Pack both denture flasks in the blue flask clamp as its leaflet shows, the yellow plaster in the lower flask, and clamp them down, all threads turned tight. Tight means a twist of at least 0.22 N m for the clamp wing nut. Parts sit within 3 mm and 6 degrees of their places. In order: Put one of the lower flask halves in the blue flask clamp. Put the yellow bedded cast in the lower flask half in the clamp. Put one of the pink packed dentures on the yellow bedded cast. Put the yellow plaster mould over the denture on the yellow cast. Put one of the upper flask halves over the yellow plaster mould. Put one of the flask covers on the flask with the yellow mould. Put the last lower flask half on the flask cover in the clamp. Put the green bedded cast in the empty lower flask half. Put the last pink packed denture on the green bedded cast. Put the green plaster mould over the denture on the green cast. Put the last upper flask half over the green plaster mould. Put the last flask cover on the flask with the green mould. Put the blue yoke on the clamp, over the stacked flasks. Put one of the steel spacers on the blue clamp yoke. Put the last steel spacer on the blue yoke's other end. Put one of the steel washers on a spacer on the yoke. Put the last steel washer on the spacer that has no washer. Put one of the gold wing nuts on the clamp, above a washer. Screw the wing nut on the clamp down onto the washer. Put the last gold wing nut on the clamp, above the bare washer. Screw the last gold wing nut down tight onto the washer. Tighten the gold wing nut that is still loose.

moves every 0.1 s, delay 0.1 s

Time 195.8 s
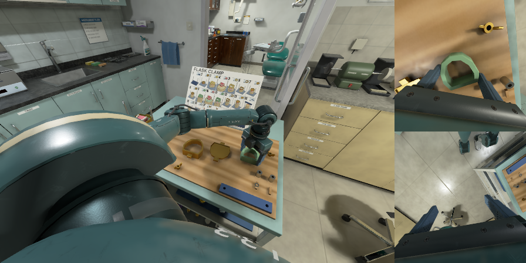C541 R607550236500600500439501579110e588486163 L560621349500600500547500412084e485569347 E550540

L487463504500491500500
L475464509500482500500
L463470512500474501500
L457476514499469501500
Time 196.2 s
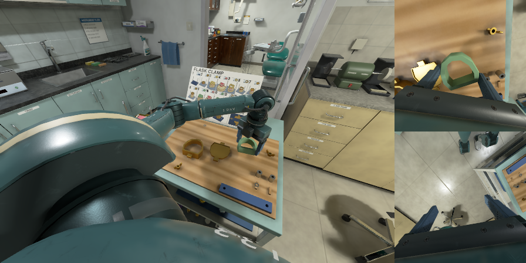C541 R607550236500600500439500579110e588486163 L550606353500600501567500426084e476564350 E550540

L455478515499468501500
L455479515499467501500
L455479514500467501500
L455479514500468500500
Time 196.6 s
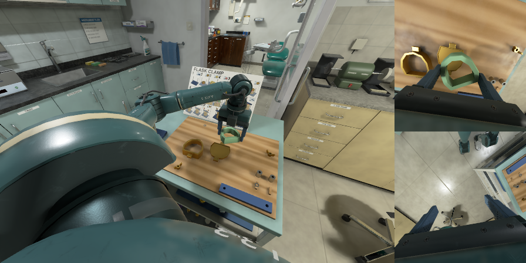C541 R607550236500600500439500579110e588486163 L531597359500600500594500465084e459559352 E550540

L455479515500468500500
L455479515500468501500
L456479514500468501500
L456479514499468500500
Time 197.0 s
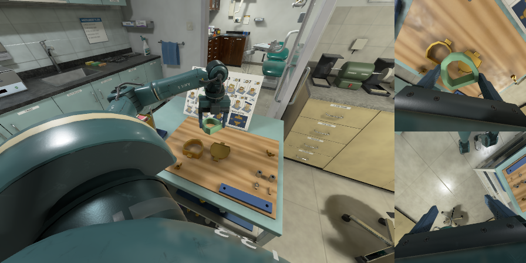C541 R607550236500600500439500579110e588486163 L515589365500600501600500506084e446554350 E550540

L455479515499468500500
L455478515500468501500
L456479515500467501500
L456480515500467501500
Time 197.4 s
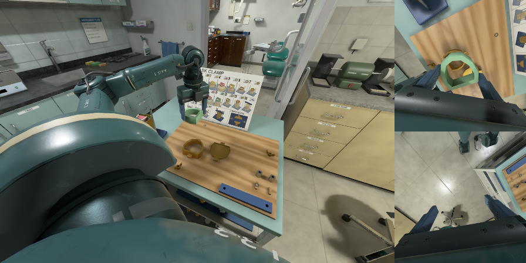C541 R607550236500600500439500579110e588486163 L494579372500600500582500557084e427542343 E550540

L455481515500468500500
L454482515500468500500
L454484515500467501500
L455487515500467501500e482488482
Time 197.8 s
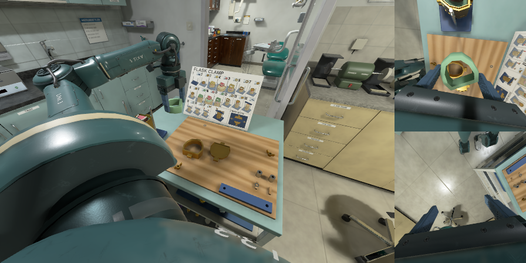C541 R607550236500600500439500579110e588486163 L474572379500600500546500589084e416533335 E550540

L455489515500467501500
L454490515500467500500
L453492515500467501500
L453495515501467501500
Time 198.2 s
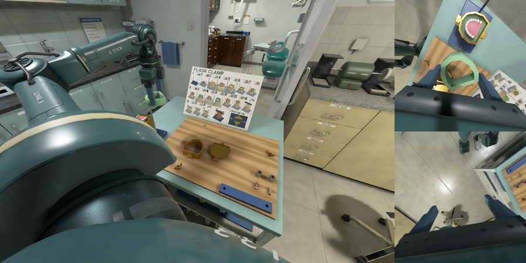C541 R607550236500600500439501579110e588486163 L457568385500600499504501600084e411530330 E550540

L455499515501467501500
L458510514500470500500
L464523512500474500500
L474535508500481501500
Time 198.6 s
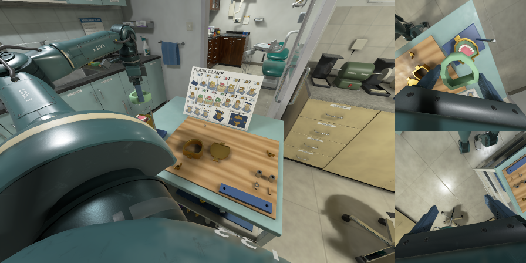C541 R607550236500600500439500579110e589486163 L437572392500600499455501589084e407526324 E550540

L485541505501489501500
L494538502501495500500
L498530500e499505500
L500519500
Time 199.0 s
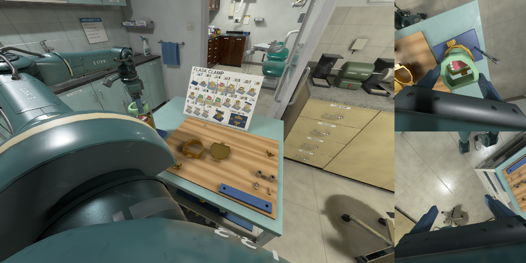C541 R607550236500600500439500579110e588486163 L433588393499600500445500584084e407526323 E550540

L500510500
L500504499
hold
hold
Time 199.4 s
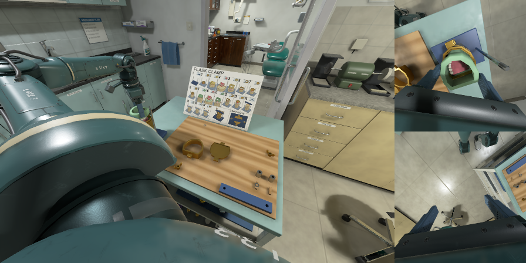C541 R607550236500600500439500579110e588486163 L433591393499600500446500584084e407527324 E550540

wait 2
L500501500
L501503500
L501505499
L501505499
L500505500
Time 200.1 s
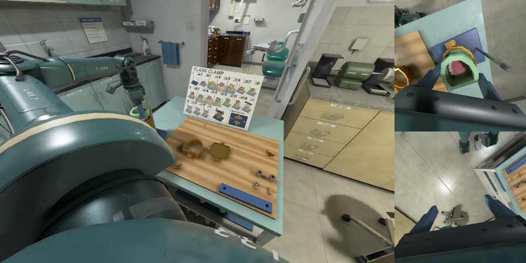C541 R607550236500600500439501579110e588486163 L433592393499600500446500584084e407527324 E550540

L500505500
L500506500
L500506500
L500505500
